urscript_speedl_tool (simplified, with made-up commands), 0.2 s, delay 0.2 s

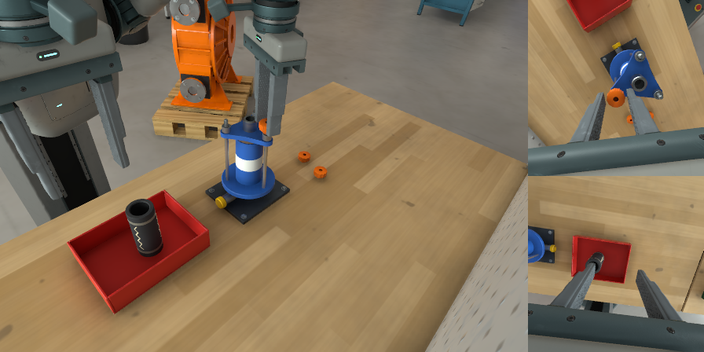R -205 276 310, 0 100 0, -70 0 -71, 74. L 23 325 518, 0 100 0, -42 0 91, 39. Camera 541, 3 66 75, 100 -5 0

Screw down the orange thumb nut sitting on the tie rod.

right: speedl(in_tool([0.000, 0.000, 0.000, 0.00, 0.00, 0.00]), a=5)
right: rq_move(108)
left: speedl(in_tool([0.002, 0.001, 0.000, 0.00, -0.01, -0.52]), a=5)
left: rq_move(255)
